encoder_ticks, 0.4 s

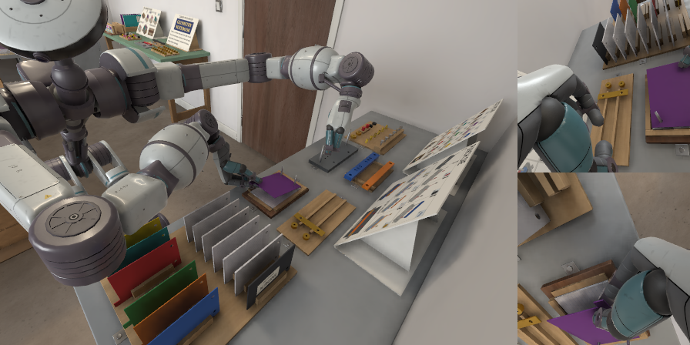R joints 121 0 -94 119 -136 89 96, 565 302 51, 87 43 -23, -24 -3 -97, 0, tips 22 48 153, 26 65 155, 9 56 78. L joints 130 75 -81 87 120 -81 -54, 713 488 161, 0 0 -100, -38 93 0, 12, tips 24 -35 133, 26 -81 135, 8 -54 93. Torso joints 273. Base. Camera 948 -196 584, -47 63 -62, 77 64 6
3426,2044,983,3400,499,3059,3143,0,22,48,153,26,65,155,9,56,78,3527,2898,1129,3043,3416,1132,1431,12,24,-35,133,26,-81,135,8,-54,93,273,0,0,2048

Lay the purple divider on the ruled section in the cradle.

3427,2047,985,3398,507,3057,3137,0,22,48,153,26,67,155,9,56,78,3526,2898,1129,3043,3416,1132,1431,12,24,-35,133,26,-81,135,8,-55,92,273,0,0,2048
